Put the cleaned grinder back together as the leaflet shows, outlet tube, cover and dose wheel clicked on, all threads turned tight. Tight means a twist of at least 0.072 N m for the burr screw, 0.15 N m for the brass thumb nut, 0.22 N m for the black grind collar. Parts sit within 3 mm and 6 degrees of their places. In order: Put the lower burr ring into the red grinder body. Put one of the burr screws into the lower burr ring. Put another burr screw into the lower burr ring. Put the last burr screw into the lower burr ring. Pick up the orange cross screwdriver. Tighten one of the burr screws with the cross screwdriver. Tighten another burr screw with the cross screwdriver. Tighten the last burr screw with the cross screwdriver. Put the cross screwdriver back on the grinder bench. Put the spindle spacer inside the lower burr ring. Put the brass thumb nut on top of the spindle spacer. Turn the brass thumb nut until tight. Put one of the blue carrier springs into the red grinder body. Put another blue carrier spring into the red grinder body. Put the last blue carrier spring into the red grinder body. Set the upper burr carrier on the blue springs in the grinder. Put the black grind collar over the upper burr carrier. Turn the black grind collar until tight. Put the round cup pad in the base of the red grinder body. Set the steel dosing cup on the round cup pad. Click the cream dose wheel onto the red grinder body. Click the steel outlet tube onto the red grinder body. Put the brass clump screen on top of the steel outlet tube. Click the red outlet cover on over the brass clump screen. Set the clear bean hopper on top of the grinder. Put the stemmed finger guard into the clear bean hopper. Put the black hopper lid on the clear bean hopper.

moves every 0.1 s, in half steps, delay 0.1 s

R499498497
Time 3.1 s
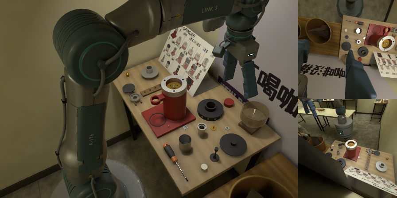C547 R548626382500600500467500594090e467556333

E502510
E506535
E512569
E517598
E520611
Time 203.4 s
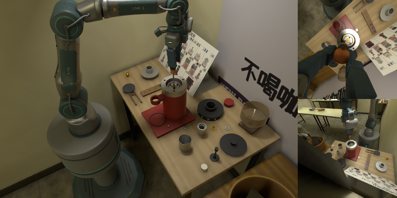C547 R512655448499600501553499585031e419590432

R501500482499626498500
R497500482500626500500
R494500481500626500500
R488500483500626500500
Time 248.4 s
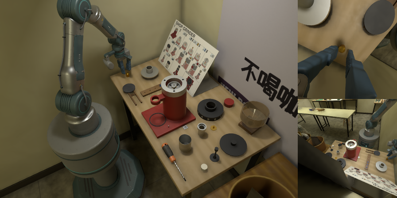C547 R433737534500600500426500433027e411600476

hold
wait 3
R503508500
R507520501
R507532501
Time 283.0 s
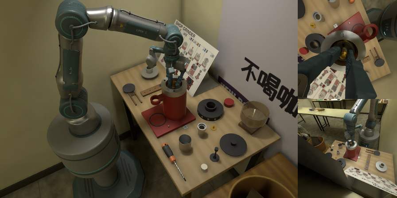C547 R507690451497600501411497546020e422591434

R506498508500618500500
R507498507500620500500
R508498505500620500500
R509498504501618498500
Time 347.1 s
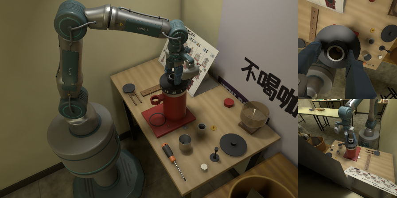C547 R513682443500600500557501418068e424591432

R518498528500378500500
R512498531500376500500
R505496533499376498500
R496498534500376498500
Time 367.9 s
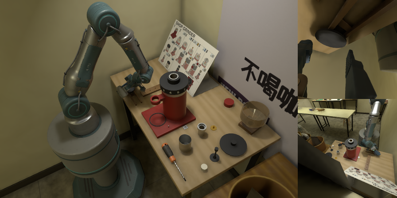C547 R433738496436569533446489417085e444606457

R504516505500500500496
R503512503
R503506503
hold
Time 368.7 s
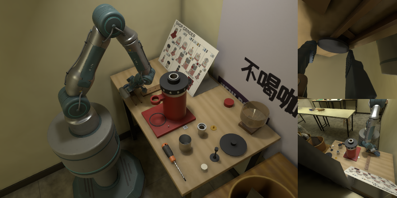C547 R434741497436569533446489417076e446608459

hold
R499482498500500500496
R496462493
R488436471
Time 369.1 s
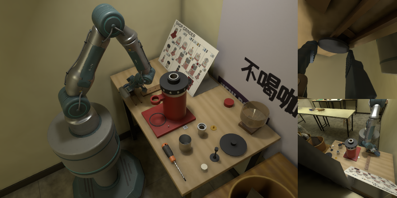C547 R434739497436569533446489417076e446608458

R479424442
R475430403
R477452373
R492478357501502502500
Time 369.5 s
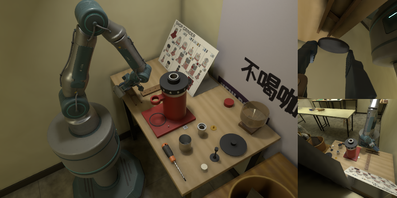C547 R431726484436569534445490417076e434598447

R513496358498508501500
R540510377498532501500
R561518400496556501500
R577524424497576500500
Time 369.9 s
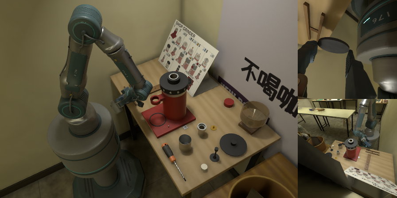C547 R437726456445568547428490431076e435596426

R588524444497584500500
R595526457498588499500
R602526468498590499500
R605526475498586500500
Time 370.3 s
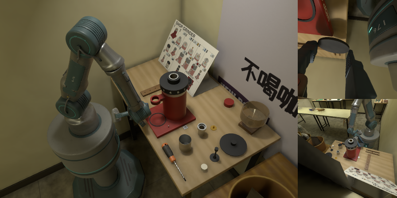C547 R453731447474569568404489475076e437598414

R601522482498578500500
R587518488498560500500
R568514491500542498500
R545510496499524498500
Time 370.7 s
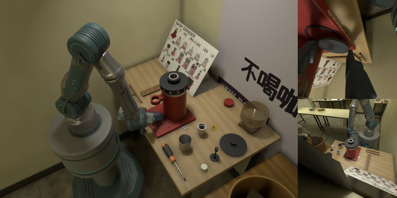C547 R474735443510569572404488524076e440601407

R523504497499512498500
R507500501
hold
R498498501500502500500
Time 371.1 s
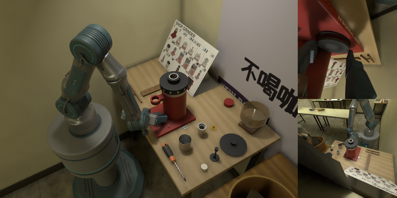C547 R477736443514569571405489529076e441601407

hold
hold
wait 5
R497498503
hold
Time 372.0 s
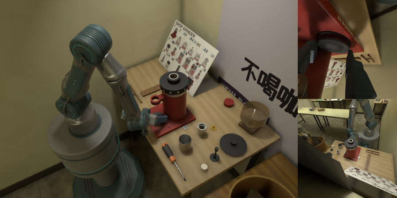C547 R477736443515569571405489530076e441601407

hold
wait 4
R501504502
R505512502
R504512500
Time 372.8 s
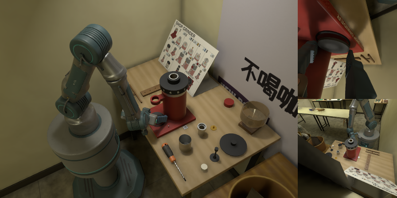C547 R477736443515569571405489530076e441601407

R500508500
R496502502499500498500
R496500502
hold
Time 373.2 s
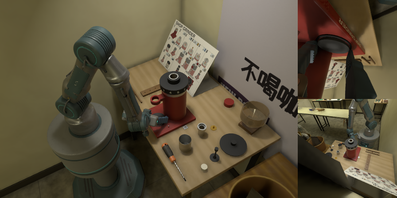C547 R478739443515569571405490530076e443603407

hold
R498500501501500502510
R498500501501500502509
hold
hold
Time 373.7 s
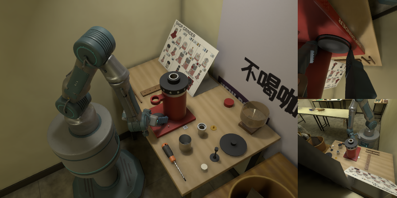C547 R478739443515569571405490530086e444603406

hold
hold
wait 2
R495492503
R493486503
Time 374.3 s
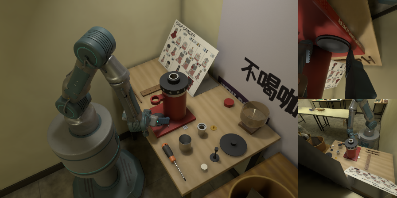C547 R478739443514569571405489530085e444603406

R493482503
R495484503
hold
hold
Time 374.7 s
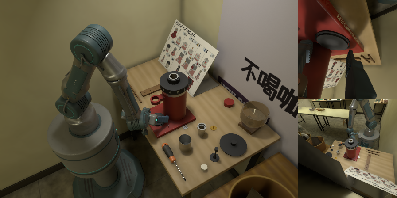C547 R477736444515569571405489530085e441601408

hold
R492486493
R480468481
R464436464499500498500
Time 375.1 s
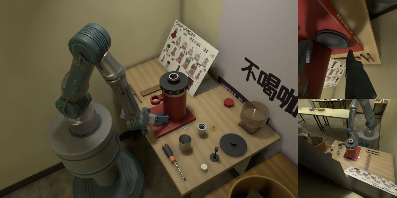C547 R476733442514569571405489530085e437599408

R452410454
R446384454
R448370462
R455360479
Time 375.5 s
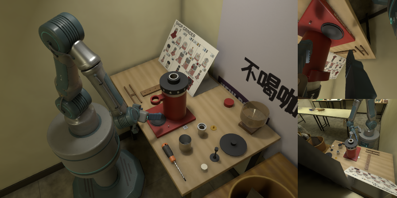C547 R467716434515569571405490531085e419591411

R465356496
R478360519
R492372535
R500400544
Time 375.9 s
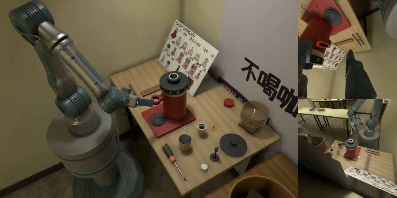C547 R461688434515570570405490531085e391586428

R506430543
R506460532
R504480518
R501490506
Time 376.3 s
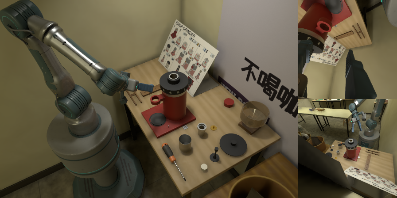C547 R462676441514570570405489530085e379587434

hold
hold
hold
B503504500
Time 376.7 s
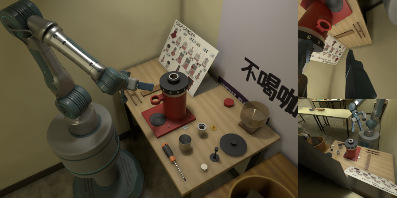C547 R462676441515569570405489530085e379587434

B511513500
B520525500
R501500508 B527533500
B528534500
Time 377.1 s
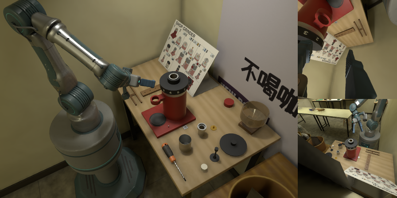C547 R465676449515569571405489530085e381587440

B522526500
B511513500
hold
hold
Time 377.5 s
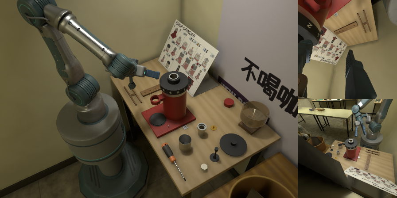C547 R469676460514569570405489530085e385587453

hold
hold
hold
hold
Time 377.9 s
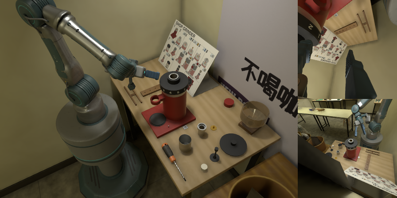C547 R469676460514569571405489530085e385587452

R508498488500502500500
R519500474500504500500
R540510449501510497500
R557522429500518496496
R569540413500526496500
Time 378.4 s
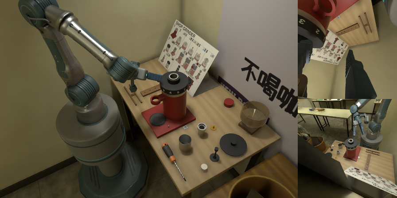C547 R475677453518569570407490534085e394586448

R572554408500530496492
R572566408500534493500
R571572410499536491496
R569576414497538492500
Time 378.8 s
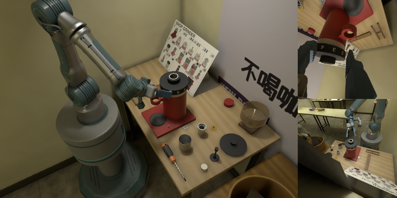C547 R489688435535567566415493552074e410587436

R566580415497538492500
R564582418496538493500
R559586420496536493500
R554586427496532496500
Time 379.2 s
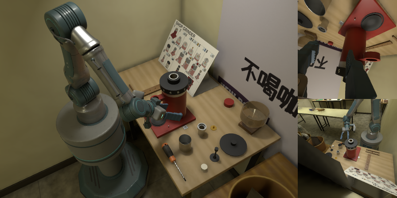C547 R502703421551565556428496569073e420591426

R549580436495526496497
R537566453497518498497
R525548466497512498500
R511528481498508499500
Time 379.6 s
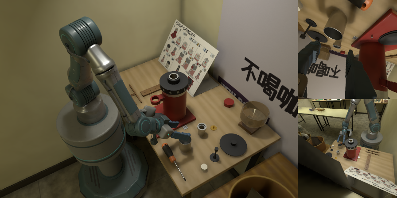C547 R512719408561565546441499580070e433598413

R504512491
hold
R500498500
hold
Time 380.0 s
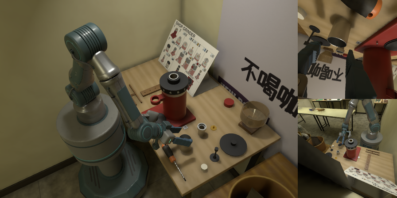C547 R514723405563564544443500582070e436600410

hold
R497498501
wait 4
R505510503
R509524504
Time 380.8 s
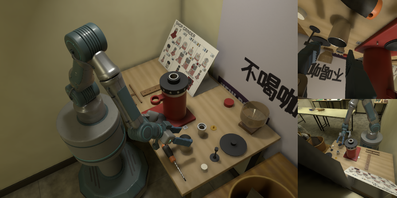C547 R514723405563565543444500583070e436601410

R509542504
R502548501499500497500
R499546502
R498536499500502500492
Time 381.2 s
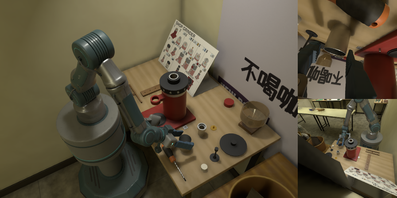C547 R516733405564564543443500582070e443606404

R502522497
R502510494
R501502496
hold
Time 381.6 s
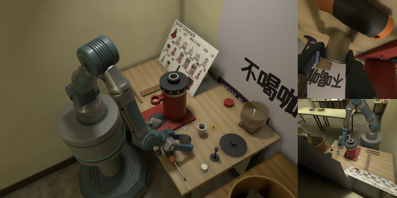C547 R517736404563564543444500583062e445609402

hold
R497496501498500499491
hold
hold
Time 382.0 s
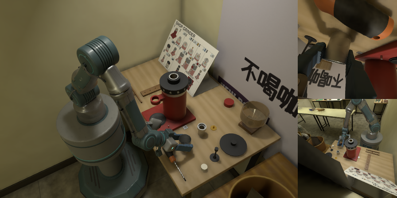C547 R517736404564564543444500583058e445609403

R499498502
R499498502500500500492
hold
hold
R496482502500498500504
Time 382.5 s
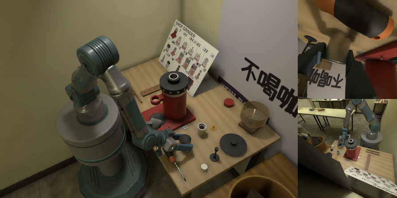C547 R517736404564564543444500583058e445609403

R491466506500496500500
R473444523500488500500
R451434544501478498500
R425440565501464498500
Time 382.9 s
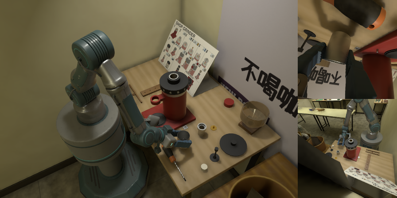C547 R513729407561564546440500580058e442605406

R406458579500454500500
R397482585500446500500
R396498591500444500500
R406514591503448500500
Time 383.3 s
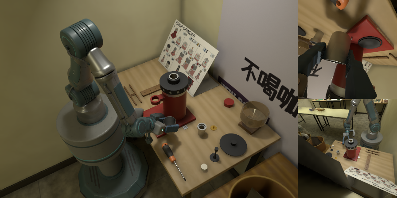C547 R493723424542565564416501554058e432598413

R418520590501456502500
R442520578501468502500
R465514564500478500500
R484508541500488500500
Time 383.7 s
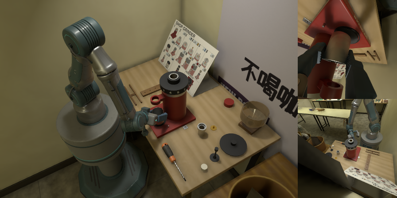C547 R481727438526565572406500534058e434598415

R493502522500494500500
R496498508
hold
R498498501
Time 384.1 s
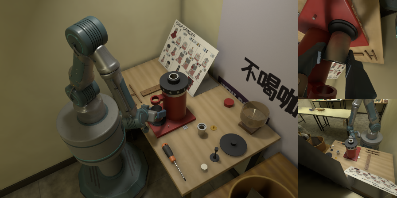C547 R480728442523564573405500530058e436598416

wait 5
R498502501
R500508500501500502500
R500510500
R498508501
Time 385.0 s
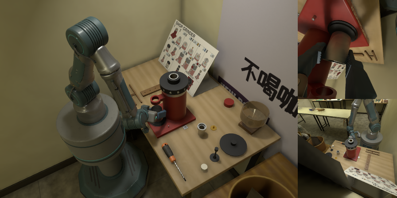C547 R480729442523564573405500530058e437599415

R496504501
R496504501
hold
hold
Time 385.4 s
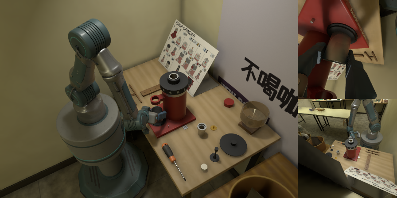C547 R480730442523564573405499530058e439600414

R498500501501500502513
hold
hold
hold
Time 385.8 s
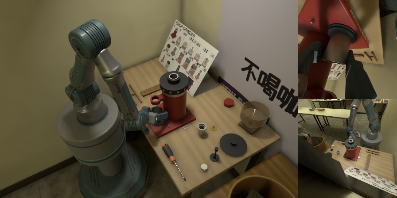C547 R480730442522564573405499530071e439600414

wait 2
R492494501
R486486496
R482472479
R483458457
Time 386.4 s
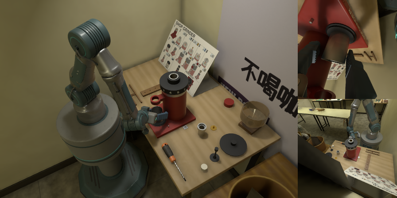C547 R479729441522564573405499530071e436599415

R492452441
R507456434496504501500
R541474424491512503500
R571494415485518505490
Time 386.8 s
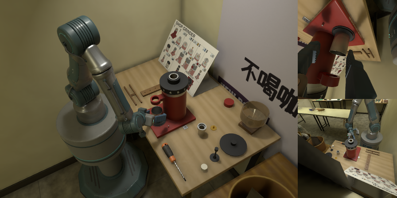C547 R478721431523565572405499531071e430596415

R592512411479524508500
R593522412478530509480
R590526415474534510500
R587528414474536512490
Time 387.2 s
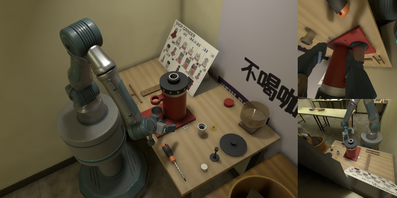C547 R494723414529575560411498546051e433598413

R587528413473536514500
R585532413475536517496
R585532414477534519500
R585532415478532517500
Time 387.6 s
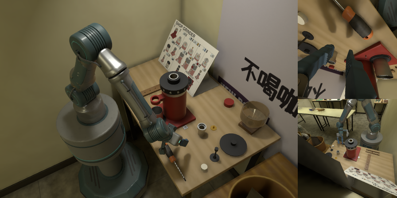C547 R514730395532587537426498568037e444604410

R583530419482528516500
R577528424485524514500
R561524439490518510500
R544516455491514506500
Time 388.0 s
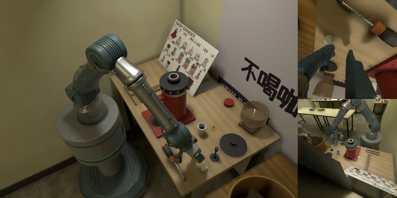C547 R530736379527594522440499580037e455614405

R526508474
R513502487
hold
R500498500
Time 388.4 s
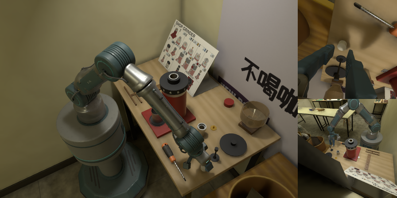C547 R535738374526595518443500582037e457617404

hold
hold
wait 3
R502508504
R507520504
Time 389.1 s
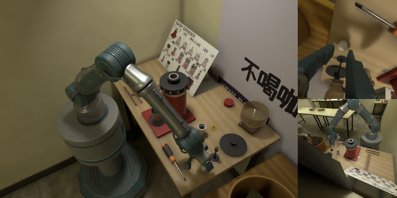C547 R536738374526595518443500582037e457617404

R508528503
R504528501500502500495
R501518498
R499510497
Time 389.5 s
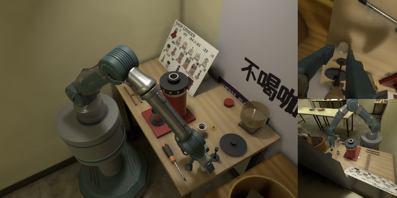C547 R537743374526595518444500583037e460620403

hold
R498498499
hold
R497498501500500500487
